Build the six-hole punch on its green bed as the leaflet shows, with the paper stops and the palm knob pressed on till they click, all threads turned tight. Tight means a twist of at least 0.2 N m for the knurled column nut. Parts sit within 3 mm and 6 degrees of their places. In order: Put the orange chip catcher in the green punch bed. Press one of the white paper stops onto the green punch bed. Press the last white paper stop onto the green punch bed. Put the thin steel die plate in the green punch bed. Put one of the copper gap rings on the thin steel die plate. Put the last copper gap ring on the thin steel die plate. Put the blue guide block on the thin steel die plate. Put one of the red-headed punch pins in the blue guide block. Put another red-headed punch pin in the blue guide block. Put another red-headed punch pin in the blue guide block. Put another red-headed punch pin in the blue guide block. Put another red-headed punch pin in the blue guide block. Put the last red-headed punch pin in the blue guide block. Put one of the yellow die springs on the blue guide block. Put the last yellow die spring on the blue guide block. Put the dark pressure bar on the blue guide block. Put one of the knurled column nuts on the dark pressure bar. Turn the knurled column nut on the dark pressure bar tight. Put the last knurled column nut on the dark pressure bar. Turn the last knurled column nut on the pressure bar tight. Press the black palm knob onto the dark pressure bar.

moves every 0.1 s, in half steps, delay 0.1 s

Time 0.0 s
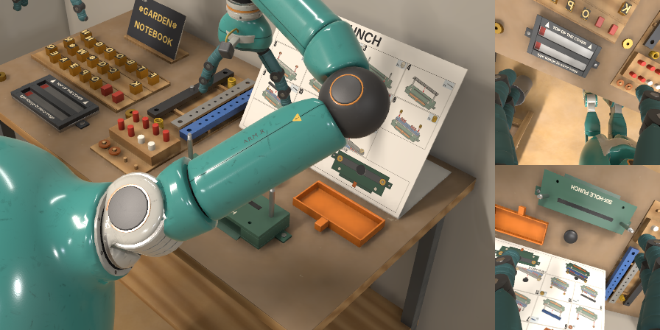C540 R501667499500600500407500536126t500425646i512574647m488574647e537630437 L399667573500600499594500466126t500575645i512426647m488426647e341625530

hold
B500499495
B501496483
B503493467
B504490452
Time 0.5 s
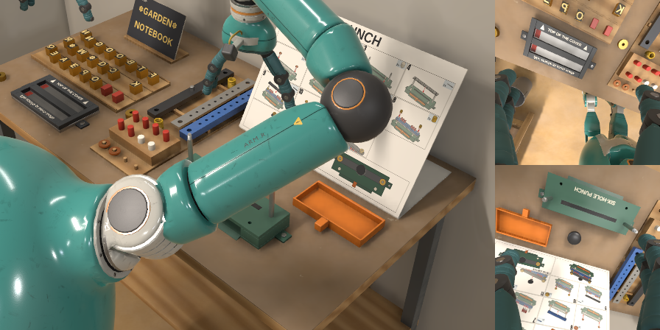C540 R504667496500600500408501539126t500425646i512574647m488574647e538630434 L404667573500600499593500463126t500575645i512426647m488426647e344625531

B505487441
B506485434
B506484430
B505485432
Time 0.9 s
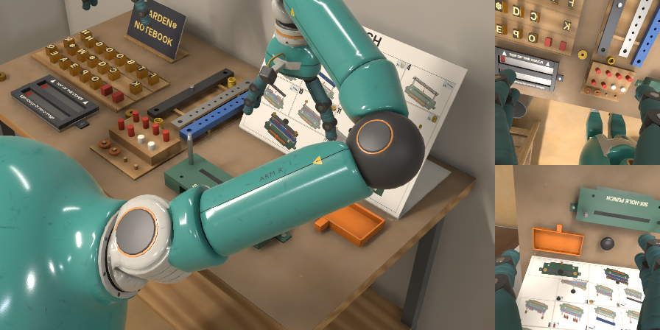C540 R522667476500600500416500555126t500425646i512574647m488574647e544630412 L438667571500600499584500446126t500575645i512426647m488426647e369625539

B504487439
B504489448
B503492461
B502495477
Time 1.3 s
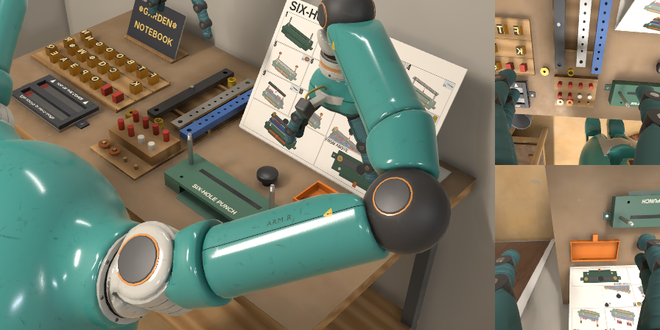C540 R536667453500600500428500569126t500425646i512574647m488574647e545630382 L472667562499600499573500432126t500575645i512426647m488426647e401625544

hold
hold
hold
hold
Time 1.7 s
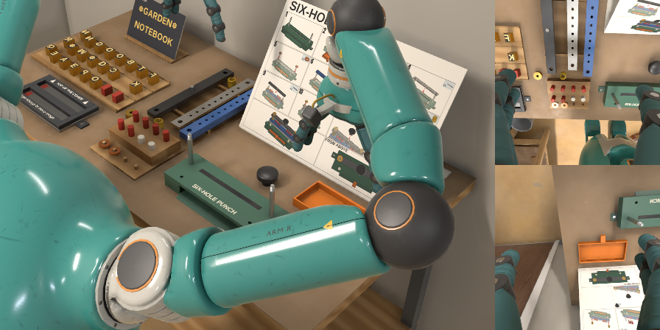C540 R537667452500600500429500570126t500425646i512574647m488574647e545630381 L473667561500600499572500431126t500575645i512426647m488426647e403625544

hold
hold
hold
R507502490500498500500t500502500i500498500m500498500 L506506492500504500500t500497500i500503500m500503500
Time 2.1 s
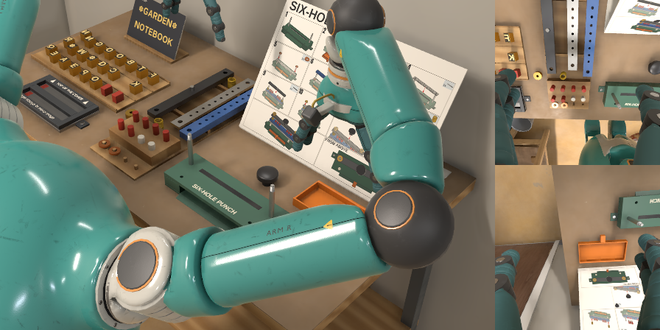C540 R537667451500600500429500570126t500425646i512574647m488574647e545630381 L474667561500600499572500431126t500575645i512426647m488426647e403625544

R515504476500496500500t500511500i500489500m500489500 L515512479500512500500t500489500i500511500m500511500
R527508455500492500500t500512500i500488500m500488500 L530522460500522500500t500488500i500512500m500512500
R538512439500486500500t500511499i500489499m500489499 L543530442500530500500t500489500i500511500m500511500
R550514423500484500500t500508499i500490499m500490499 L552538429500538500500t500492500i500511500m500511500
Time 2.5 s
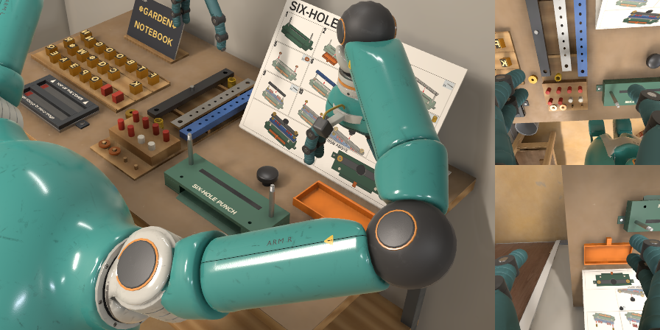C540 R543669443500600500425500566107t500437646i512561647m488561647e545635372 L480671553500600499561500421107t500563646i512438647m488438647e407626544

R554516413500482500500t500506500i500489500m500489500 L557542426500542500500t500494500i500511500m500511500e549504490
R555516412500482500500t500505500i500488500m500488500 L560544422500542500500t500495500i500511500m500511500e554504486
R552516416500484500500t500506500i500487500m500487500 L558542421500542500500t500494500i500511500m500511500e555508485
R545520429498486499500t500507500i500488500m500488500 L558544421500544500500t500493500i500511500m500511500e559512483
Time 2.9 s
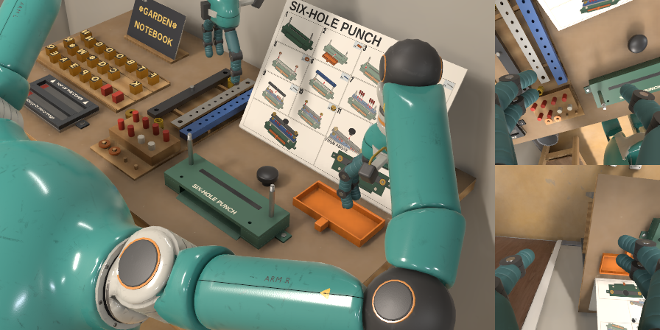C540 R553672426500600500418500557089t500443646i512550647m488550647e543642360 L491679538499600500537500407090t500557646i512450647m488450647e415627542

R535524444498488499500t500508500i500488500m500488500 L559544424498542499500t500492500i500511500m500511500e561514479
R520522468t500509500i500488500m500488500 L560542422498542499500t500492500i500511500m500511500
R509520487t500509500i500488500m500488500 L557544423500542500500t500491500i500512500m500512500
Rt500509500i500495500m500495500 L558544421500542500500t500491500i500505500m500505500
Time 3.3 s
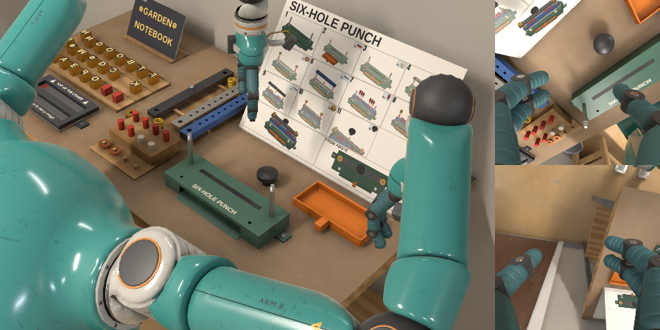C540 R559677416500600500414500551063t500454646i512534647m488534647e540649351 L505690520499600500501500400065t500546646i512464647m488464647e433631536

R500504500t500509500i500495500m500495500 L559544424500542500500t500491500i500505500m500505500
R500500500t500511500i500496500m500496500 L559542424498542499500t500490500i500504500m500504500
R500500500500498500500t500512500 L558544421498544499500t500496499i500504499m500504499e565524450
Rt500512498i500490498m500490498 L557542423501542498500t500480495i500518496m500518496e564526445
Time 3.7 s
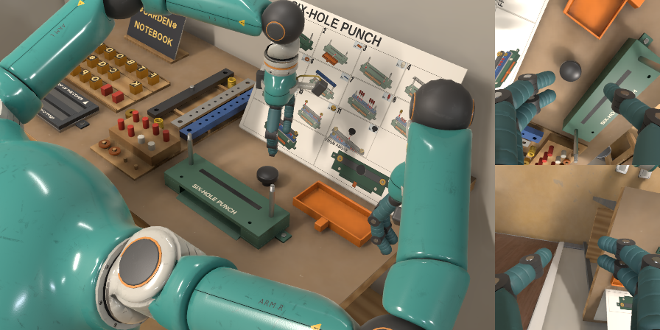C540 R560677416500600499414501550046t500466646i512529647m488529647e540649351 L518699503499600500470499405049t500536646i512469647m488469647e448637527

Rt500502500i500499500m500499500 L558542421501542498500t500497499i500502499m500502499e564534440
Rt500509498i500494499m500494499 L559544424498542499500t500483496i500511498m500511498e559538437
Rt500499501i500504501m500504501 L557544426498542499500t500504502i500492502m500492502e554542433
L547542437500534500500
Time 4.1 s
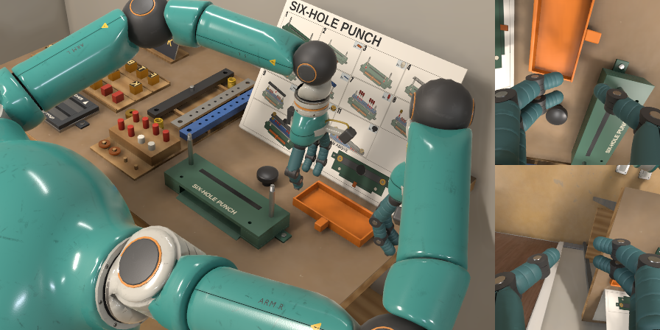C540 R559677416500600499413501550034t500473645i512524646m488524646e540648351 L529707488499600500445499417029t500524643i512478645m488478645e459643516

L535538451501526498500
Ri500502500m500502500 L521532473501516498500t500504501
L510524490
hold
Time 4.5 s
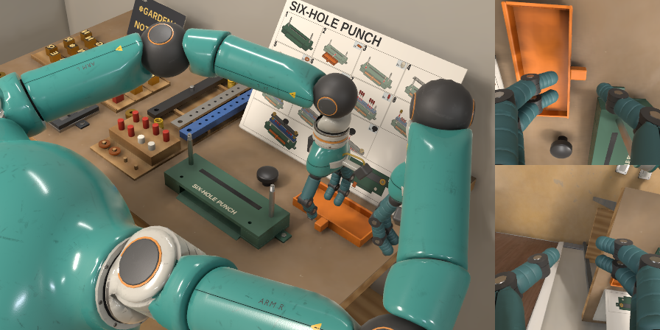C540 R559677416500600499413500550040t500471646i512528647m488528647e540648351 L536715480499600500431500427043t500530646i512471647m488471647e467651506

L500502500
hold
L500500500
L500502500t500495500i500505500m500505500
L500514500
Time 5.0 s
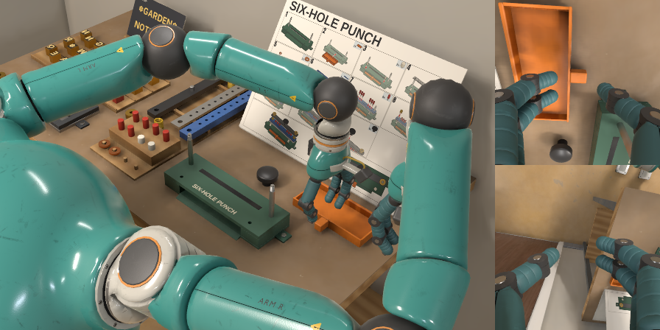C540 R559677416500600499413500550040t500471646i512528646m488528646e540648351 L536716479499600500431500427042t500530646i512471647m488471647e467652505

L498526499t500495500i500505500m500505500
L498534499t500495500i500505500m500505500
L500536500t500495500i500505500m500505500
L500528500t500495500i500505500m500505500
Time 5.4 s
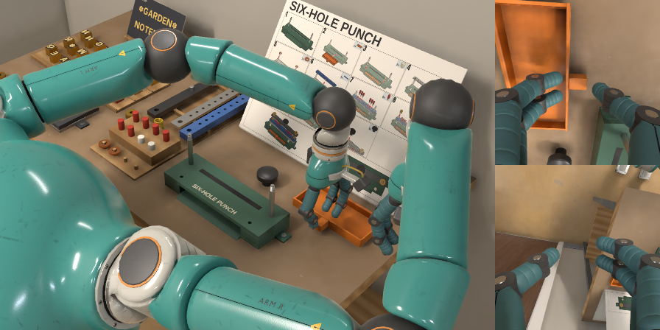C540 R559677416500600499413500550040t500471646i512528646m488528646e540648351 L536722479499600500431500427031t500524646i512476647m488476647e467654506

L500516500498500499500t500495500i500506500m500506500
Lt500495500i500506500m500506500
Lt500499499i500501499m500501499
Lt500493497i500505498m500505498
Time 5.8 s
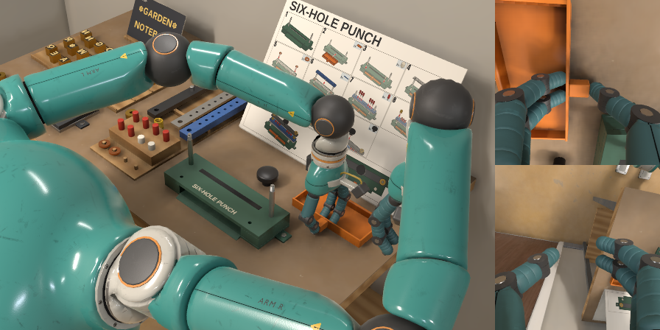C540 R559677416500600499413500550040t500471646i512528646m488528646e540648351 L536725479500600500431500427023t500521646i512481647m488481647e467656507

L500502500t500487494i500509496m500509496
Lt500483494i500512496m500512496
Lt500484494
L500492500
L500482500i500512496m500512496
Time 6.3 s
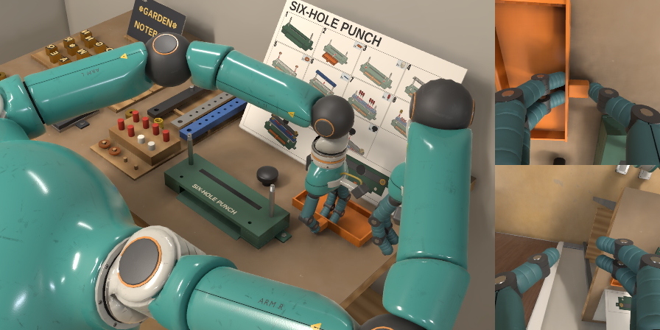C540 R559677416500600499413500550040t500471646i512528646m488528646e540648351 L536724479500600500431499427021t500519645i512481646m488481646e467656507

L500464500
L497442500
L493426500
L485422497
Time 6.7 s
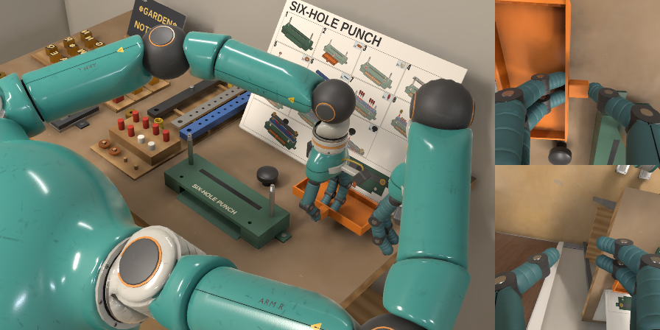C540 R559677416500600499413500550040t500471646i512528646m488528646e540648351 L535713479500600499431499427021t500519645i512481646m488481646e466650507

L473422496
L461424492e475444514
L447434492
L431446490
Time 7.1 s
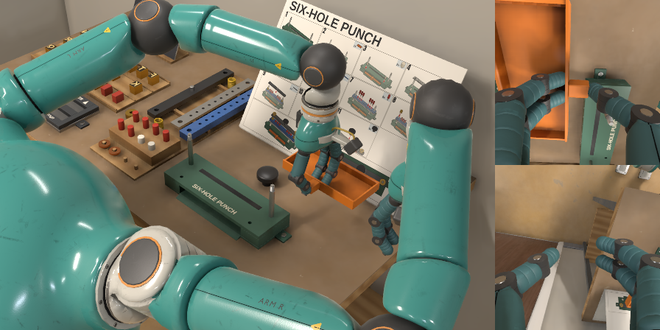C540 R560677416500600499413500550040t500471646i512528646m488528646e540649351 L529699478500600500431500427021t500519645i512481646m488481646e462642509

L418462488
L408478484
L403494485
L400504486e450472540
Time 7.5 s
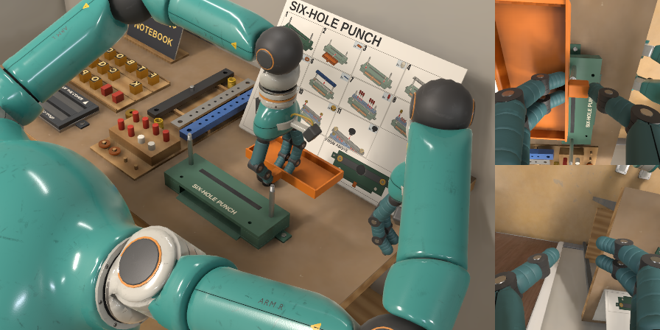C540 R559677416500600499413500550040t500471646i512528646m488528646e540649351 L508692475500600500431500427021t500519645i512481646m488481646e449631521

L398512485e451474534
L397516483500498503500
L397520483
L401526484
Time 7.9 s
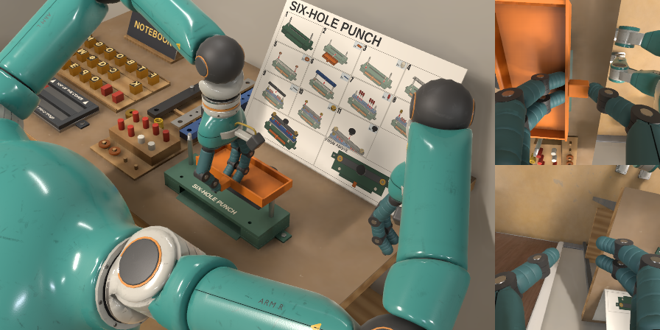C540 R559677416500600499413500550040t500471646i512528646m488528646e540649351 L486695471500600500432500427021t500519645i512481646m488481646e439627528

L406538485e469492520
L414552486
L434560490
L459562493
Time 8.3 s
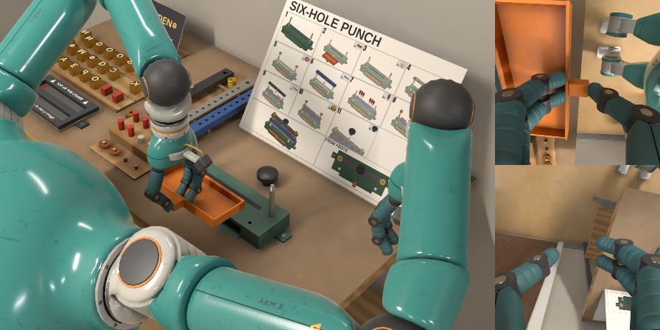C540 R559677416500600499413500550040t500471646i512528646m488528646e540649351 L468705468500600500432500426021t500519645i512481646m488481646e435627531

L481554496
L494538498
L500520500e507504497
hold
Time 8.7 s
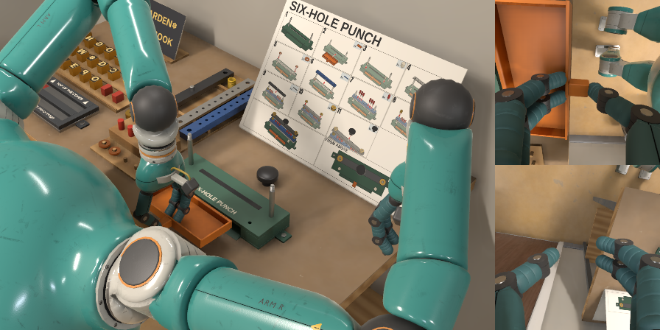C540 R560677416500600499413500550040t500471646i512528646m488528646e540649351 L465714467499600500432499426021t500519645i512481646m488481646e438630532

hold
L500500500
hold
L500504500
L502512501
L502524504503500500500
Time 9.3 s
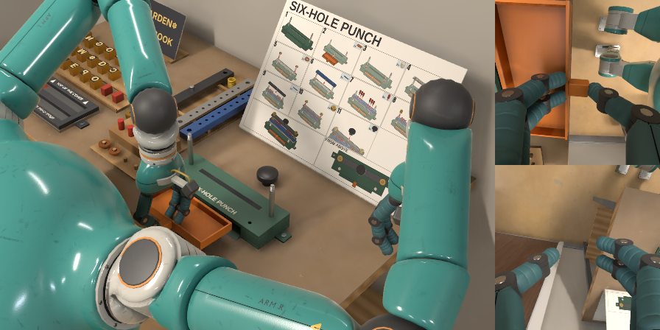C540 R559677416500600499413500550040t500471646i512528646m488528646e540649351 L465715468499600500432499426021t500519645i512481646m488481646e438630531

L503534507504500501500
L504536505
L505526503503500500500
L502514504
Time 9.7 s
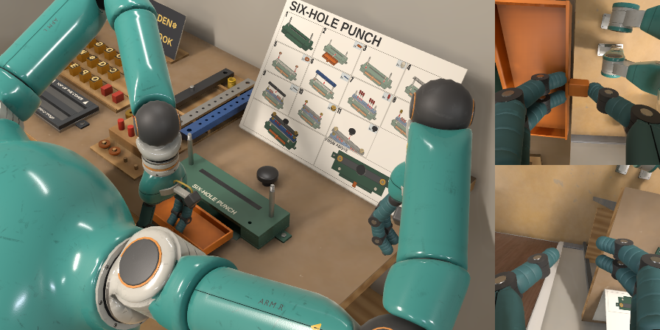C540 R560677416500600499413500550040t500471646i512528646m488528646e540649351 L466722469499600502432501427021t500519645i512481646m488481646e442634531

hold
hold
hold
L502500501
L505500503
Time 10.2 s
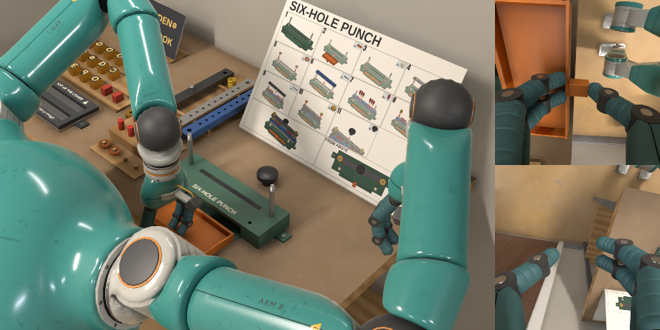C540 R559677416500600499413500550040t500471646i512528646m488528646e540649351 L466723469499600503432502427021t500519645i512481646m488481646e442634531

L507500507498498499500
L507500507
L507500507500500500500
L509500509
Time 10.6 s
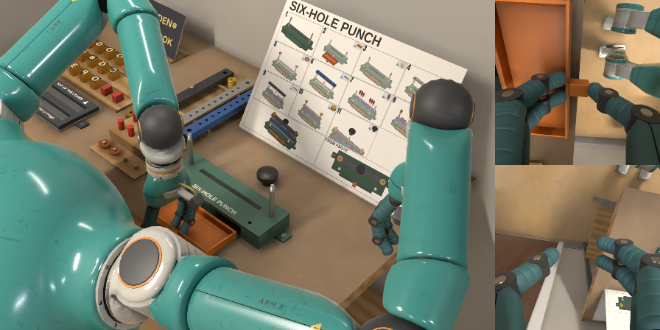C540 R559677416500600499413500550040t500471646i512528646m488528646e540649351 L468723470500600502433501426021t500519645i512481646m488481646e441635532

L509500509
L509500509
L509500509
L507500510e495498504
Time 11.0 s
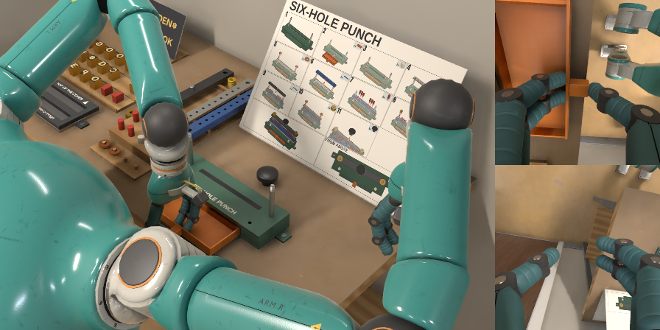C540 R559677416500600499413500550040t500471646i512528646m488528646e540649351 L469723472499600503432501426021t500519645i512481646m488481646e440636533

L507500510e496498502
L509500509e497498500
L509502509
L509500509
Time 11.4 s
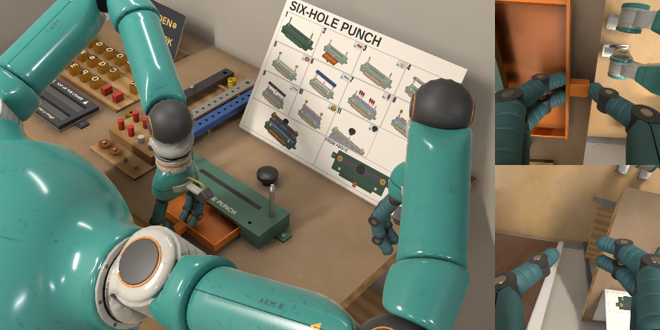C540 R559677416500600499413500550040t500471646i512528646m488528646e540648351 L471723474499600503432501426021t500519645i512481646m488481646e440635533

L507500507
L507502507
L509502509
L509500509
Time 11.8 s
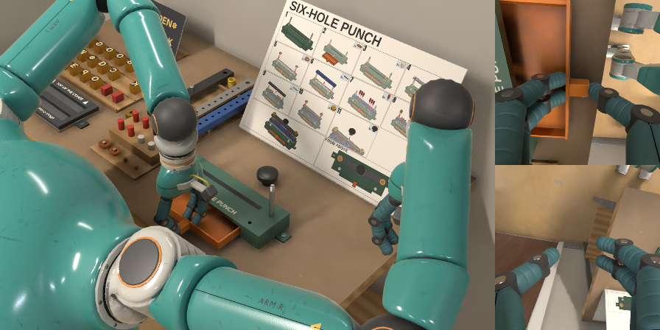C540 R559677416500600499413500550040t500471646i512528646m488528646e540649351 L473723476499600503433502426021t500519645i512482646m488481646e439636535

L509500509
hold
hold
hold
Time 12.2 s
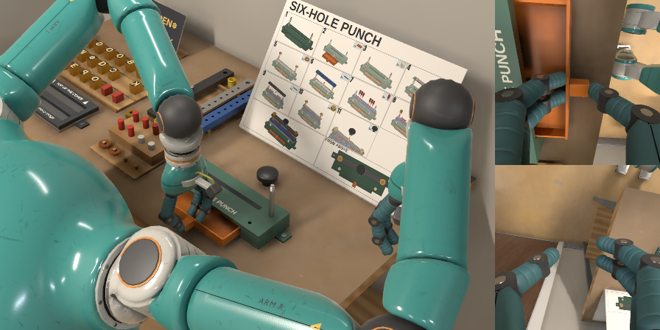C540 R559677416500600499413500550040t500471646i512528646m488528646e540649351 L474723477499600503433501426021t500519645i512481646m488481646e439636535

Lt500491497i500507498m500507498
Lt500498500i500501500m500501500
Lt500501500i500499500m500499500
Lt500502500i500497500m500497500
Lt500503499i500496500m500496500
Li500497500m500497500
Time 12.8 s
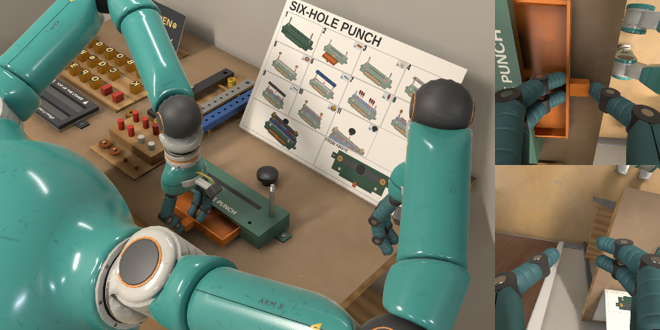C540 R559677416500600499413500550040t500471646i512528646m488528646e540649351 L474723477499600502432501426025t500522646i512479646m488479646e439636535

hold
Lt500501500
L500496500
L500486500497500500500t500501500i500499500m500499500
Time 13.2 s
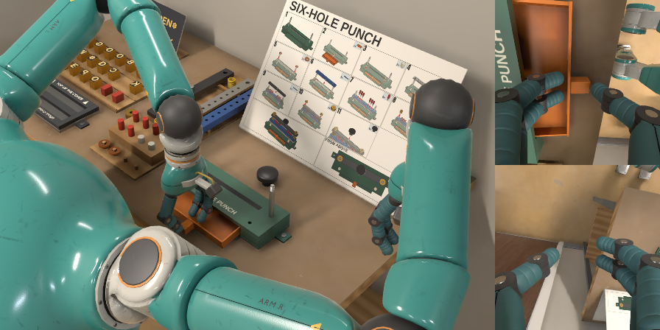C540 R559677416500600499413500550040t500471646i512528646m488528646e540649351 L474723477499600502433501426030t500524645i512477646m488477646e439636535

L500474500497496500500
L501470498497490500500
L501476496497476500500
L498488489497454500500e497482490
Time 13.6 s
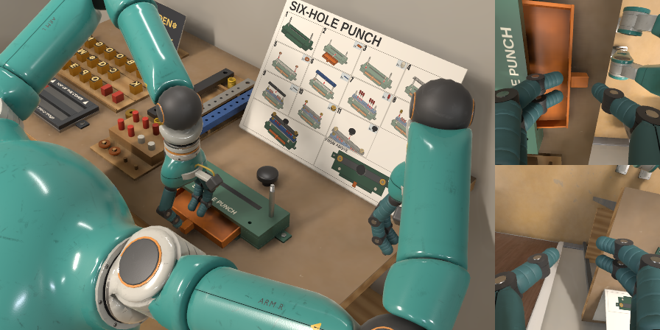C540 R559677416500600499413500550040t500471646i512528646m488528646e540649351 L474718477499600500437500423031t500525645i512476646m488476647e436634536

L497496483500434500500e504474481
L495500479500418500500e507472476
L495500477500410500500e507470473
L495500479500406500500e506470470
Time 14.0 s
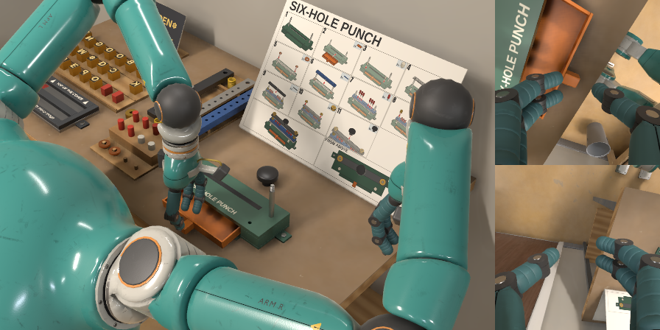C540 R559677416500600499413500550040t500471646i512528646m488528646e540648351 L474717474499600500476499403031t500525645i512476646m488476647e437630532

L495500479500406500500e507470466
L495500479500410500500e511488478
L495500479500418500500e512498486
L496502485500432500500e510500490
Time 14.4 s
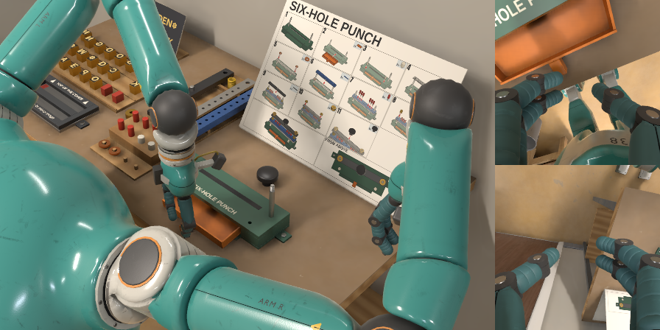C540 R559677416500600499413500550040t500471646i512528646m488528646e540649351 L473717469499600500542500409031t500525645i512476646m488476647e439624526

L498510489500454500500e513510495
L499528492500474500500e520526502
L503536500500488500500
L509530511
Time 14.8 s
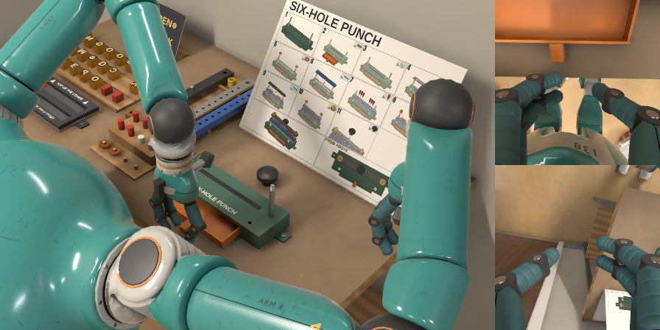C540 R559677416500600499413500550040t500471646i512528646m488528646e540649351 L472719466499600500572500431031t500525645i512476646m488476647e442627525

L516518519
L523508526
L526502528
L528500527
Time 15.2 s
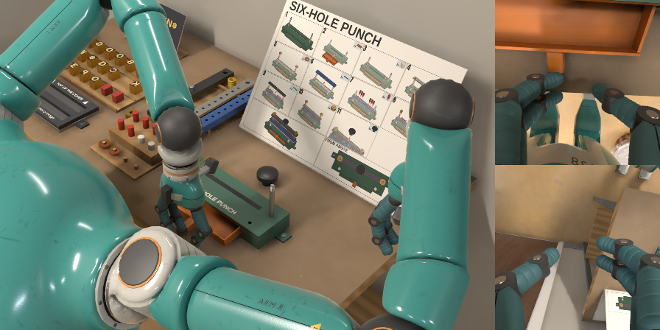C540 R559677416500600499413500550040t500471646i512528646m488528646e540649351 L476724471499600500574500432031t500525645i512477646m488476647e443631528

L523498523
L517498517
L512500511
hold
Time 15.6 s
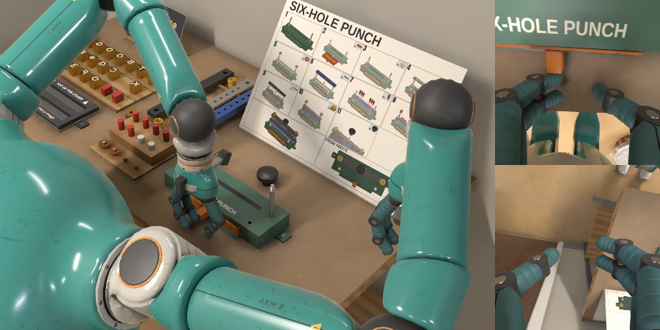C540 R559677416500600499413500550040t500471646i512528646m488528646e540649351 L480724475499600500573500432031t500525645i512476646m488476647e442633530

hold
hold
L500488500t500496500i500504500m500505500
L498472499
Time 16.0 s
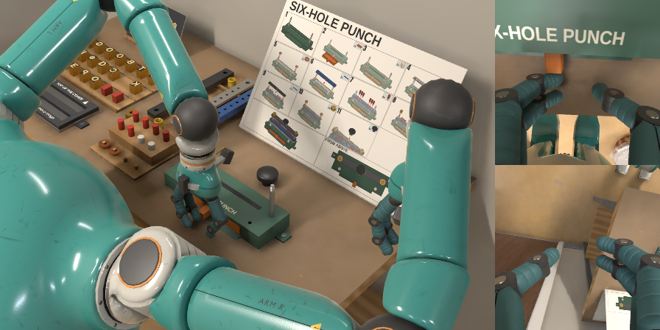C540 R559677416500600499413500550040t500471646i512528646m488528646e540649351 L481724475499600500573500432031t500525645i512476646m488476647e442633530

L496446502500498500500i500504500m500505500
L491426509500492500500t500496500i500504500m500504500e460460504
L481418531500480500500t500498500i500501500m500502500e439456513
L469424554500466500500t500493498i500505498m500506498e420468530
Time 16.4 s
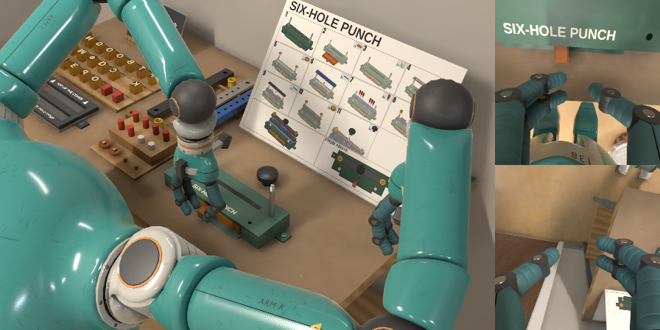C540 R560677416500600499413500550040t500471646i512528646m488528646e540649351 L479711477500600500576500435021t500520645i512481646m488482647e433625532

L460448574500454500500t500499500i500501500m500502500e413498551
L455472588499446502500t500494498i500505499m500506498e410514554
L453492594499442502500t500500501i500499501m500500501
L452504596502442501500t500494499i500504499m500505499
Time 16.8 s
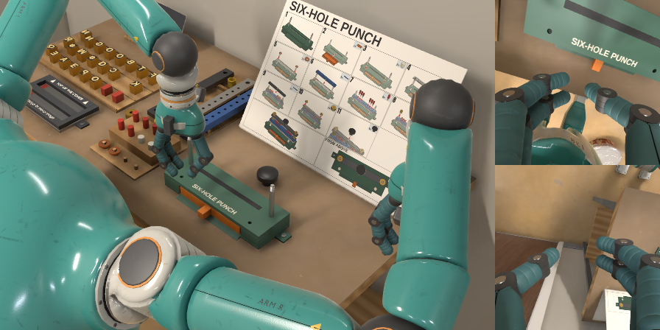C540 R559677416500600499413500550040t500471646i512528646m488528646e540649351 L472701491500600499592500461015t500516644i512484646m488485646e418625540

L452510596502442501500t500503502i500498501m500496501
L455512595502444501500m500497501e411518523
L455514595502444501500i500498501m500496501
L457518592502444501500
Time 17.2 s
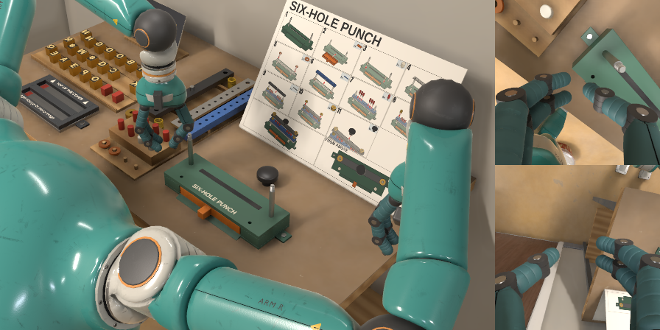C540 R559677416500600499413500550040t500471646i512528646m488528646e540649351 L461703511500600499600500503014t500516645i512484646m488485646e397629547

L465530573502456501500t500501500
L474538550502470501500
L486536527500484500500
L496526509500494500500
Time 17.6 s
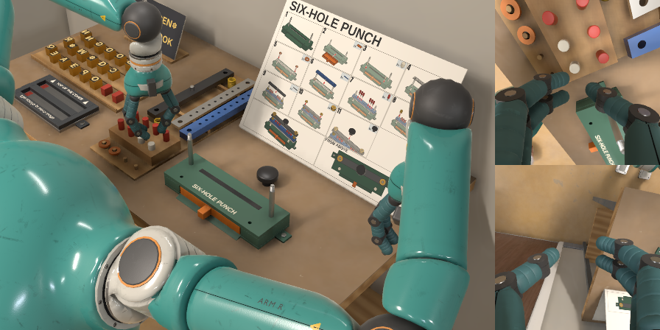C540 R559677416500600499413500550040t500471646i512528646m488528646e540649351 L453709527499600499593501536017t500518646i512483646m488484647e384636550

L502512501
hold
hold
L500506500
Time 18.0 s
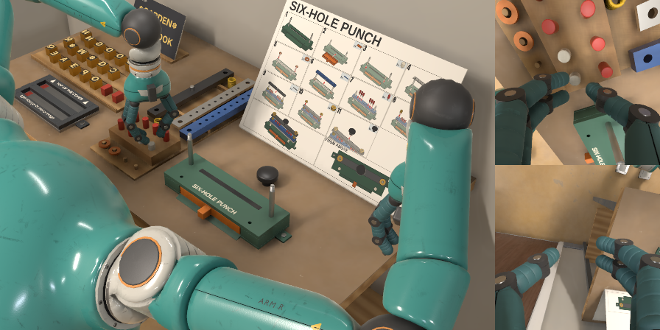C540 R560677416500600499413500550040t500471646i512528646m488528646e540649351 L452712529499600499592501539017t500518645i512483646m488483647e383637550

L500514500
L500522500
L500524500
L500520500e507500500
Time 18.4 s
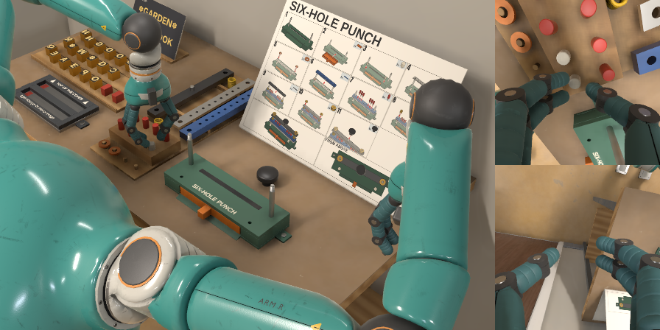C540 R559677416500600499413500550040t500471646i512528646m488528646e540649351 L452716529499600499592501539017t500518645i512483646m488483647e384638551

L500514500
L502506501
hold
hold
